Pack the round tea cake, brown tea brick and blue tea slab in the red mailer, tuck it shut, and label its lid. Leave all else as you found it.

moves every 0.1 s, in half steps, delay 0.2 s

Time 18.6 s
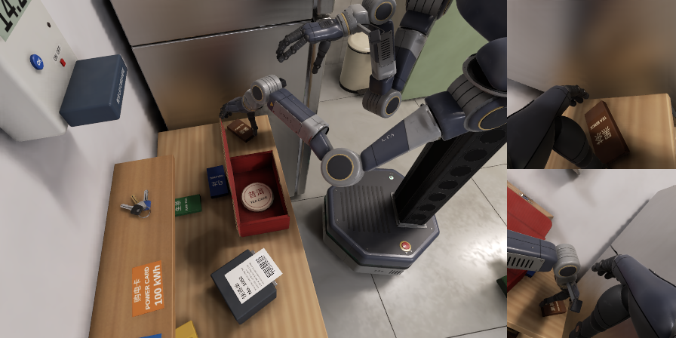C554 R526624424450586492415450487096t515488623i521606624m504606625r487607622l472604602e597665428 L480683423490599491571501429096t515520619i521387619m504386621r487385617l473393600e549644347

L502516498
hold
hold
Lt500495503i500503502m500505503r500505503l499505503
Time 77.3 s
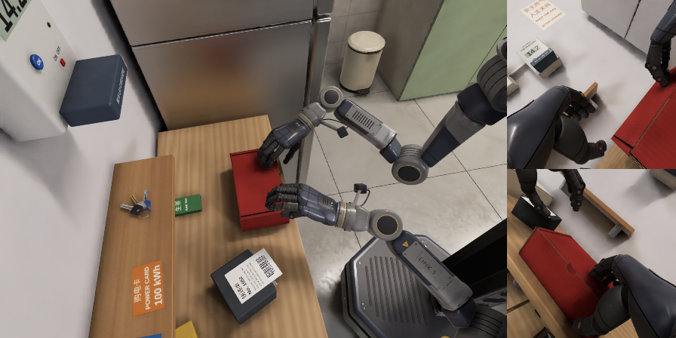C554 R509673374458587473431451447074t515503625i521591625m504592625r488591621l473592608e606673368 L510657328418556507552580470048t515484624i521421625m504422625r488420622l473419609e615677261

R491456519510490487500r500501500 L490516474506464501500t500491500i500505500m500505500r500505500l500504500
R486456526510488487500i500501500m500501500 L488518476504464503500t500497500i500505500m500505500r500505500l500504500
R476460533510488489500t500501500i500498500m501499501r500497500l499501500 L492520474505466505500t500497500
R467464543510486491500t500508500i500495500m501497500 L496520475505466507500t500497500l500504500
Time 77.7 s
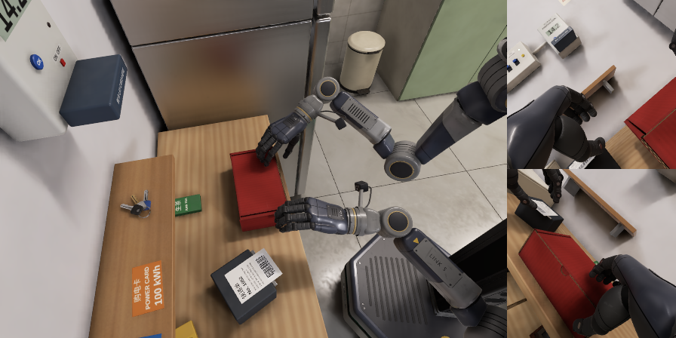C554 R508669377465591476431458442074t515502625i521590625m503591625r488593621l473590609e598669370 L512659319418556495557582491035t515478624i521429625m504429625r488428622l473426610e617677261

R471474538507488493500t500502500i500498500m500499500 L496520473505464507500t500496500
R487486518503494496500t501510500i500495500m500496500 L496522473505464507500t500498500
R500496502t500498499i500502500m500500501 L497524471503464509500t500497500i500503500m500502500
L499524471503466509500t501490497i500507498m500503499
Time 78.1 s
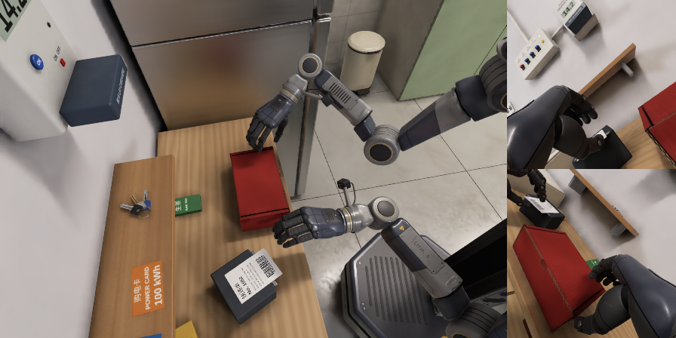C554 R502661385475595479434468432067t515506625i521587625m504590625r488590621l472591609e583658379 L510664312420553472552585511025t515473624i521433625m504433625r488433622l473431610e606676264

Rt500495500m500501500 L498520473503468509500t499500500i500499500m500499500
L500516478501472506500i500497500m500499500
L501512484501482504500t499505502i500496501
hold
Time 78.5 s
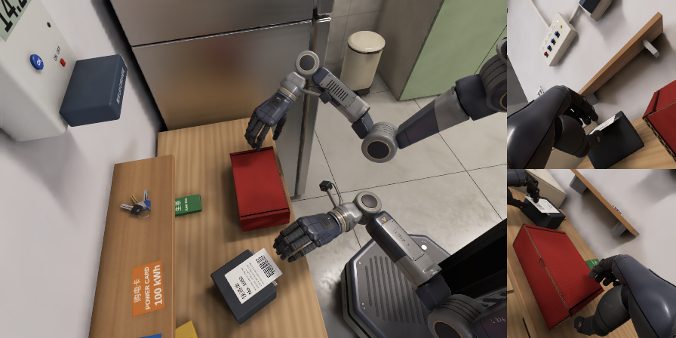C554 R502661385475595479434467432069t515505624i521589625m504589626r488590621l472591608e583659378 L509669306425548453541588524018t515469623i521436625m504435625r488433622l473431610e598673268

hold
hold
hold
L487500490
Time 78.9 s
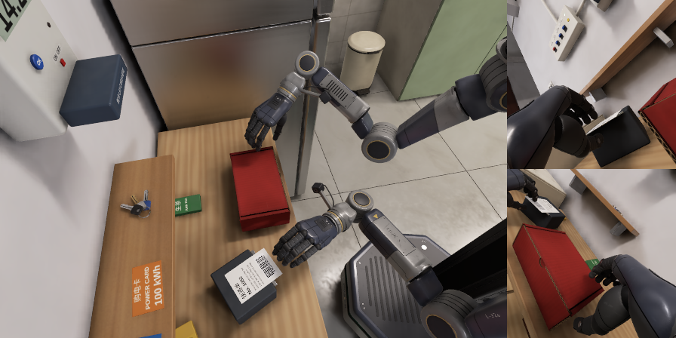C554 R502661385475594479434467432069t515505625i521589625m504589625r488590621l472591608e583659378 L510670304427547450538588527024t515472625i521434625m504434625r488433622l473431610e597673269

L473500479e487496492
L469500477498498500500
L473498479
L484498487
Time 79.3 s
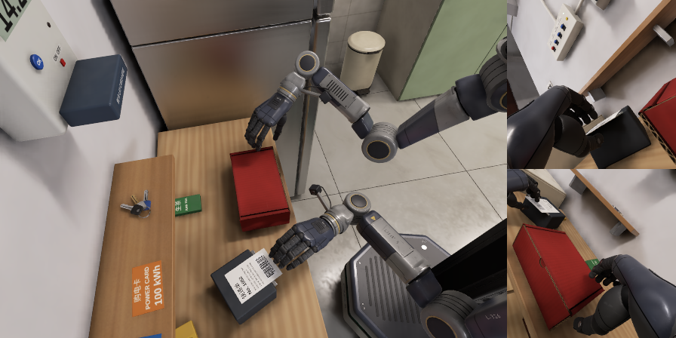C554 R502661385475594479434467432069t515505625i521589625m504589625r488590621l472591608e583659378 L506670301428547449538588527024t515472625i521434625m504434625r488433622l473431610e596673268

hold
hold
Lt500494499i500504500m500503500r500505500l500505500
Lm500504500
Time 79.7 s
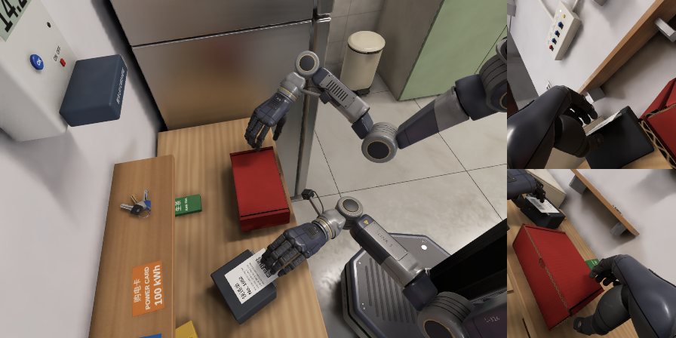C554 R502661385475594479434467432069t515505625i521589625m504589625r488590621l472591608e583659378 L502670299428547449538588526024t515472625i521434625m504434625r488433622l473431610e595672267

Lt500494500i500505500m500504500r500506500l500506500
Li500505500m500504500r500506500l500506500
Lt500497500i500505500m500504500r500506500l500506500
Lt500496500i500505500m500504500r500506500l500506500
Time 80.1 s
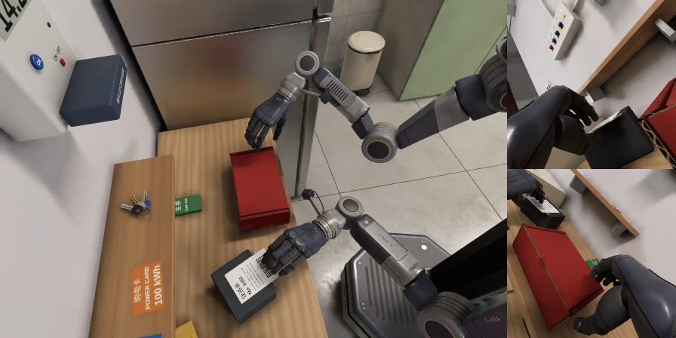C554 R502661385475594479434467432069t515505625i521589625m504589625r488590621l472591608e583659378 L503670299428547449538588526014t515467624i521438625m504438625r488439622l473437610e595672267

Lt500495500i500505500m500504500r500506500l500506500
Lt500496500i500505500m500504500r500506500l500505500
Lt500495500i500505500m500505500
Lt500495500i500505500m500505500
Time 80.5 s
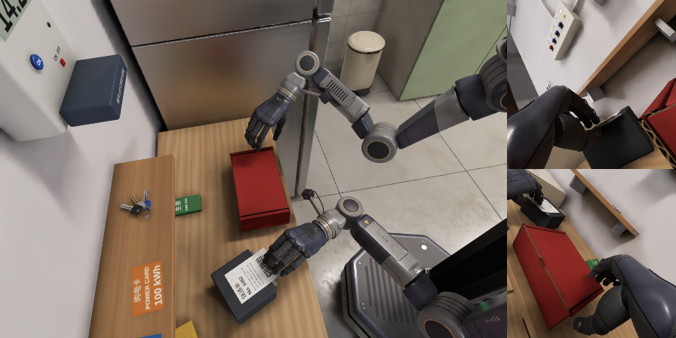C554 R502661385475594479434467432069t515505625i521589625m504589625r488590621l472591608e583659378 L503670299428547449538588526004t515462625i521444626m504443625r487446622l473444610e595672267

Lt500499500i500501500m500505500r500501499
L501500496t501494497i500504498m500500499r500503499l500503500
Lt501488496i499506497m500501499
Lt502482493i499506497m500501498
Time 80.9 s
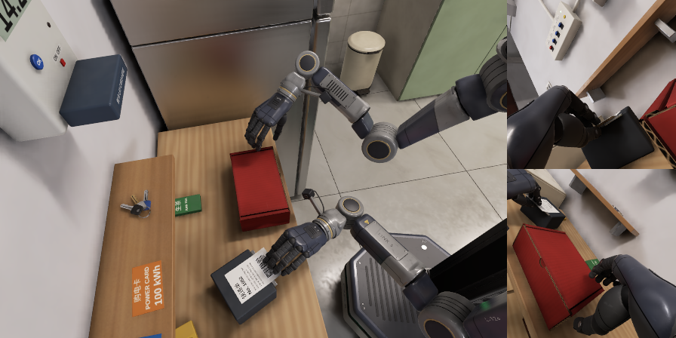C554 R502661385475594479434467432069t515505625i521589625m504589625r488590621l472591608e583659378 L503670299428546449538589526000t515462625i521448626m504447626r487448622l473447610e595672267

Li499505497r501502499
Li500505497r501503499
Li500506497
Li500506497
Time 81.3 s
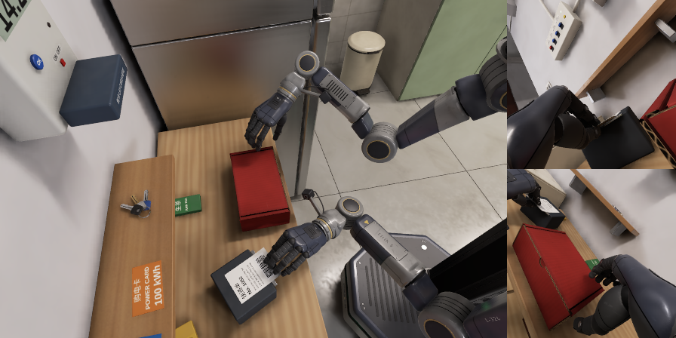C554 R502661385475594479434467432069t515505625i521589625m504589625r488590621l472591608e583659378 L503670299428546449538589526000t515460624i520449626m504447624r487449622l473449610e595672267

Lt501485495i500506497
R498498498498498500500 L500498498
R483494493490494500500 L499480496
R465490490482490501500 L497460493
R452486486476488500500 L495446493
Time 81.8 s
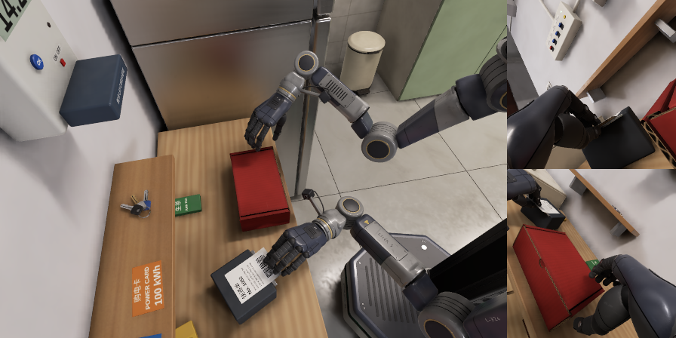C554 R501661385475594477435466432069t515505625i521589625m504589625r488590621l472591608e583658379 L503669299428546449538589526000t515460625i521449626m504448624r488450622l473449610e595672267

R444482483472486499500 L493438493
R442482482470486499500 L497428495i499505497m501503498
R444484483470488497500 L498422502
R452486484474490498500 L497432528500506500500
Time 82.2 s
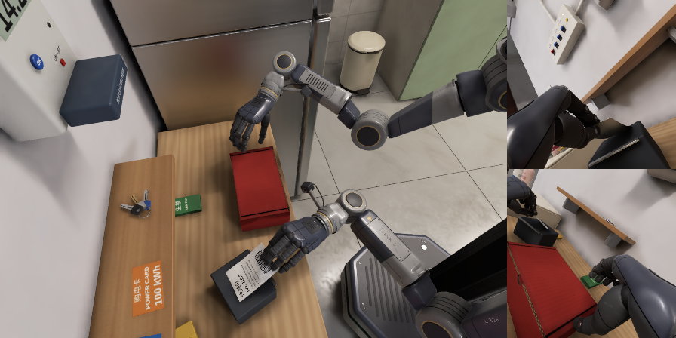C554 R490658381479588457442453434069t515505625i521589625m504589625r488590621l472591608e575649382 L501657298428547449539588527000t515459624i521450625m504446625r488452621l473449610e593672267

R462488486480492499500 L496450558500514502500
R479494490488496498500 L497472581500518502500
L495488592500520502500
L496496597500522502500
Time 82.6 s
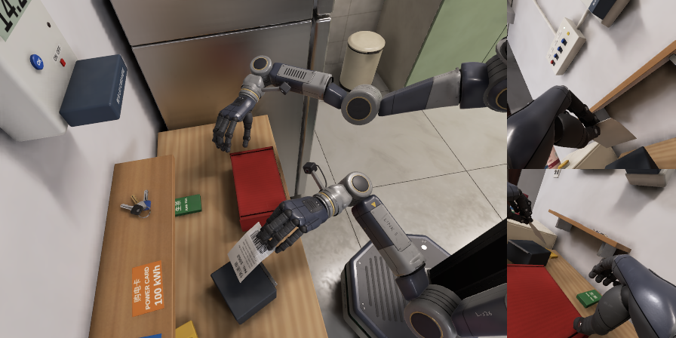C554 R480655377485579440445443439069t515505625i521589625m504589625r488590621l472591608e566633390 L500644307425547454540588524000t514459624i521450625m505446624r488452621l473449610e587669270

R505498497 L496498599500522502500
L496498599500522502500
L498500597500522500500
L498502595502522498500
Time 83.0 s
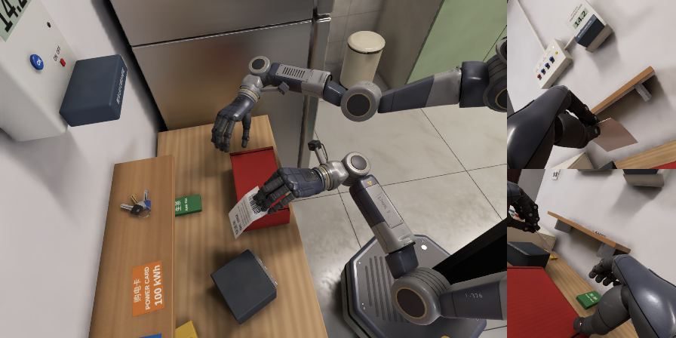C554 R479655377485578440445443439069t515505625i521589625m504589625r488590621l472591608e566631391 L498643330418545466542589517000t514459624i521450625m505446624r488452621l473449610e581664279

L499504593502520498500
L499508579500518498500
L500510561500514498500
L503506533500510498500
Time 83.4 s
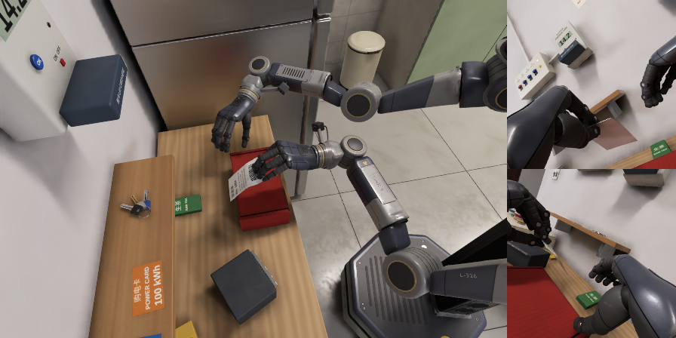C554 R479655377486578440445443439069t515505625i521589625m504589625r488590621l472591608e566631391 L497644352414546479545589510000t514459624i521450625m505446624r488452621l473449610e578658289

L503500509
hold
Lt503486495i499504498m500504499
hold
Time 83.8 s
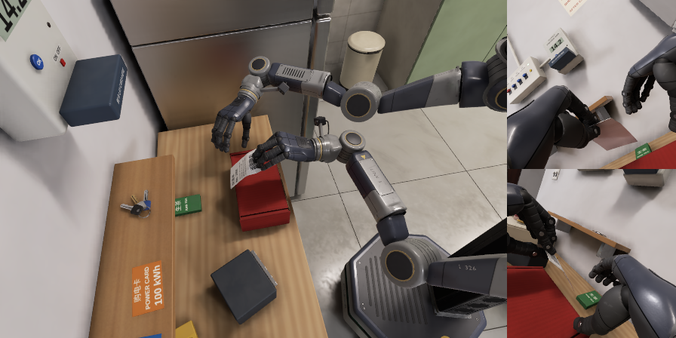C554 R479655377486578440445443439069t515505625i521589625m504589625r488590621l472591608e566631391 L497646358413547484547588508000t514459624i521450625m505446624r488452621l473449610e577656293

hold
L503498496
R505496497
hold
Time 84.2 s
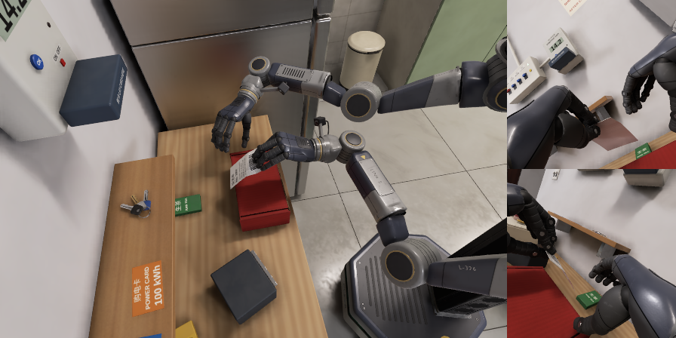C554 R479655377486578440445443439069t515505625i521589625m504589625r488590621l472591608e566631391 L496646358413547484547588508000t514459624i520450625m505447625r488452621l473449610e577656293

L503498496
hold
hold
L510512500
L520528501502500502500
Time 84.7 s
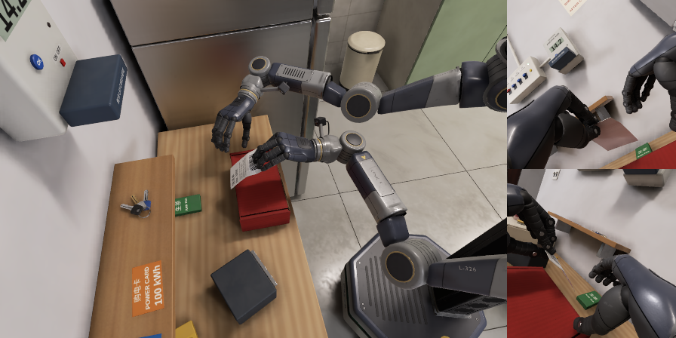C554 R480655377486578440445443439069t515505625i521589625m504589625r488590621l472591608e566631391 L497646358413547484547588508000t514459624i520450625m505447625r488452621l473449610e577656293

L524532502
L522530502
L518530501
R503498492 L516528501i500504498m500504498
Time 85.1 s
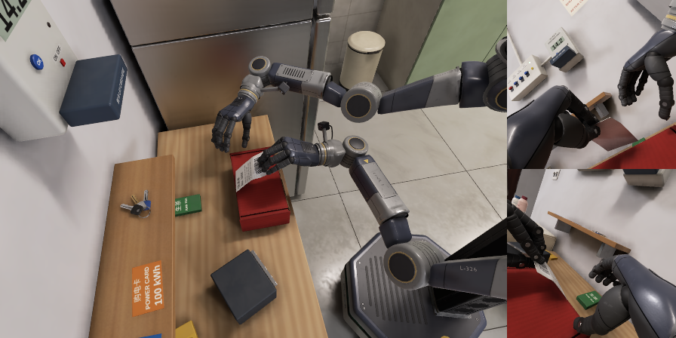C554 R480655377486578440445443439069t515505625i521589625m504589625r488590621l472591608e566631391 L500651359413546484546589508000t514459624i520450625m505447625r488452621l473449610e579658293

R501500470 L516526501
R499504443 L514526500
R499506423 L512526498
R498506416 L511522498
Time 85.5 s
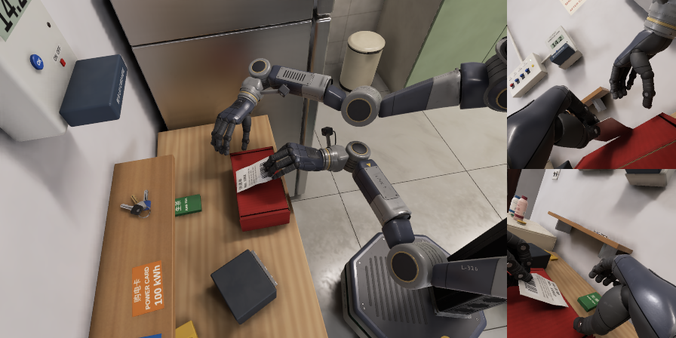C554 R479655373486578439445443439069t515505625i521589625m504589625r488590621l472591608e566633389 L504658359413546485546589508000t515459624i521450625m504447624r488452621l473449610e581659293

R497506420 L508520499
R497506433 L506518501
R500510453
R503516472 L502500498
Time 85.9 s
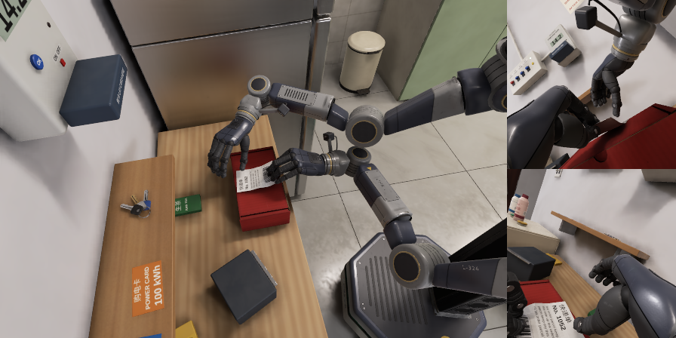C554 R478657356486578440445443439069t515505625i521589625m504589625r488590621l472591608e567640377 L505663359413546484546589508000t515459624i521450625m504447624r488452621l473449610e583660293

R505520485
R504522490
R503514494e503504509
Re507506519
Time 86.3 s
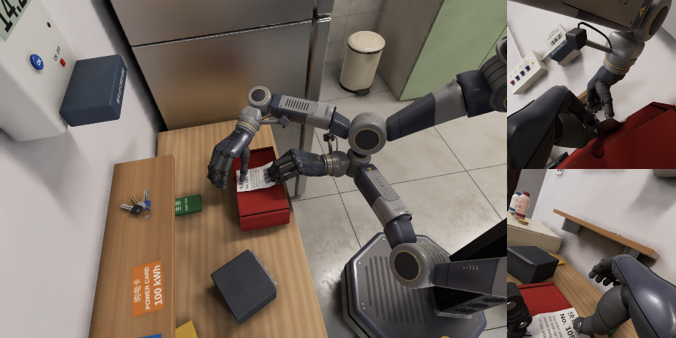C554 R478661351486578440445443439069t515505625i521589625m504589625r488590621l472591608e569643373 L506664360413546484546589508000t515459624i521450626m504447624r488452621l473449610e583660293

Rt499498500e508508526
Re508506526
Rt499497500e508506526
Re508504528
